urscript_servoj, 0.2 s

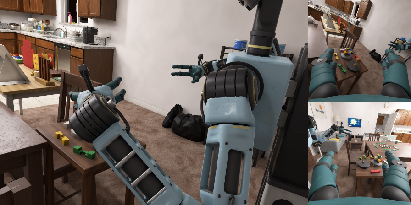R joints 30 114 -57 111 18 72 146, 377 -312 1072, 31 95 -7, 95 -30 8, 112, tips 19 -66 131, 19 66 131, -19 66 131, -19 -66 131. L joints -17 26 42 133 -72 69 -114, 406 267 1075, 65 -76 -7, -69 -63 36, 112, tips 19 66 131, 19 -66 131, -19 -66 131, -19 66 131. Torso joints 658. Base. Camera 4 722 1251, 43 -85 -30, -87 -47 11
servoj([0.5292, 1.9815, -0.9933, 1.9321, 0.3126, 1.2513, 2.5465]) # right
rq_move(0) # right
set_thumb([0.019, -0.066, 0.131]) # right
set_index([0.019, 0.066, 0.131]) # right
set_middle([-0.019, 0.066, 0.131]) # right
set_ring([-0.019, -0.066, 0.131]) # right
servoj([-0.2979, 0.4622, 0.7306, 2.3287, -1.2632, 1.2112, -1.9897]) # left
rq_move(0) # left
set_thumb([0.019, 0.066, 0.131]) # left
set_index([0.019, -0.066, 0.131]) # left
set_middle([-0.019, -0.066, 0.131]) # left
set_ring([-0.019, 0.066, 0.131]) # left
set_torso([0.658])
set_base([0.000, 0.000, 0.0000])

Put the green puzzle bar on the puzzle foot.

servoj([0.5350, 1.9902, -0.9897, 1.9349, 0.3158, 1.2547, 2.5547]) # right
servoj([-0.2912, 0.4705, 0.7357, 2.3346, -1.2622, 1.2104, -1.9725]) # left
set_torso([0.681])
